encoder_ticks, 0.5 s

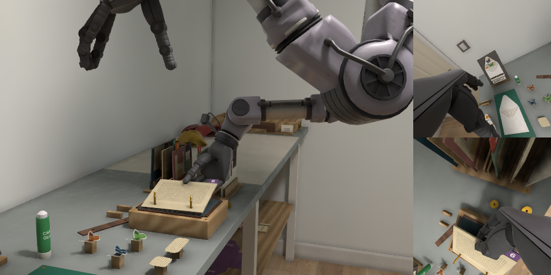R joints -5 4 92 29 -58 113, 474 -213 86, 60 74 -31, 0 -39 -92, 0, tips 16 38 124, 21 54 126, 5 52 126, -11 50 122, -29 49 108. L joints 26 16 116 -164 104 -172, 527 210 393, 0 0 -100, -100 -1 0, 96, tips 15 12 123, 26 -105 124, 5 -106 125, -16 -106 122, -40 -102 103. Torso joints 714. Base. Camera 387 899 407, 4 -98 -18, -100 -4 1
1990,2098,3098,2374,1383,3336,0,16,38,124,21,54,126,5,52,126,-11,50,122,-29,49,108,2344,2228,3368,183,3231,85,96,15,12,123,26,-105,124,5,-106,125,-16,-106,122,-40,-102,103,714,0,0,2048

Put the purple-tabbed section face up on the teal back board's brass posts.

2103,2066,3037,2238,1118,3368,12,16,31,124,22,63,125,5,62,125,-12,60,122,-31,59,109,2343,2228,3369,183,3231,86,96,15,12,123,26,-105,124,5,-106,125,-16,-106,122,-40,-102,103,714,0,0,2048
